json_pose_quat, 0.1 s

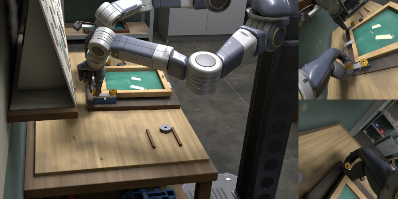R 571 -164 78, 0 0 -100, 24 -97 0, 16, tips 15 31 124, 25 61 125, 5 63 125, -10 43 56, -22 42 51. L 588 97 79, 1 0 -100, -17 98 0, 16, tips 16 -30 124, 25 -61 125, 5 -61 125, -10 -43 56, -22 -42 51. Base. Camera 734 1411 727, -22 -86 -46, -97 22 5
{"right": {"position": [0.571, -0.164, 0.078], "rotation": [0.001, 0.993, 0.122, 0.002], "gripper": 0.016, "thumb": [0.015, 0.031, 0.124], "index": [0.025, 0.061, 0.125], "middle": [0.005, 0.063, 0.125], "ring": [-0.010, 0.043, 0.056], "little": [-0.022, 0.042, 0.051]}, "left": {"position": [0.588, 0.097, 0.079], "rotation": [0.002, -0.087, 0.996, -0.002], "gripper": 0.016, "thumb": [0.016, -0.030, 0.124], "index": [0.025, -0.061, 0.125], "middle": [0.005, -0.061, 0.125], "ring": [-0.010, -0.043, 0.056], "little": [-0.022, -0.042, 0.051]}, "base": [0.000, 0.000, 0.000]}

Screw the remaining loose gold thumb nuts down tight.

{"right": {"position": [0.570, -0.164, 0.078], "rotation": [0.001, 0.986, 0.165, 0.002], "gripper": 0.019, "thumb": [0.015, 0.029, 0.124], "index": [0.025, 0.063, 0.125], "middle": [0.005, 0.065, 0.125], "ring": [-0.010, 0.043, 0.055], "little": [-0.022, 0.042, 0.050]}, "left": {"rotation": [0.002, -0.131, 0.991, -0.002], "gripper": 0.018, "thumb": [0.016, -0.028, 0.124], "index": [0.025, -0.063, 0.125], "middle": [0.005, -0.063, 0.125], "ring": [-0.011, -0.043, 0.056], "little": [-0.021, -0.042, 0.051]}}
